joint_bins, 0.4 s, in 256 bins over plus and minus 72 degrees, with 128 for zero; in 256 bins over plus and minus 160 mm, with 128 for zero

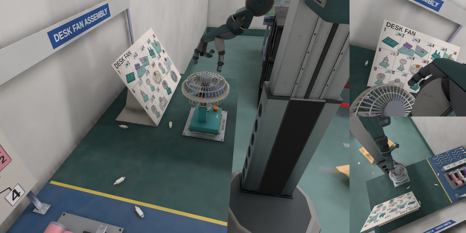R joints 100 49 143 -52 26, 20 -375 265, 24 -14 -96, -51 -86 0, 55, tips 15 -1 124, 15 94 125, 6 44 74. Torso joints 939. Base. Camera 728 -350 608, -76 -16 -63, -17 98 -4

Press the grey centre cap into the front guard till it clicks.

128 129 127 128 128 146 128 128 128 128 128 128 128 128 128 142 128 128 128
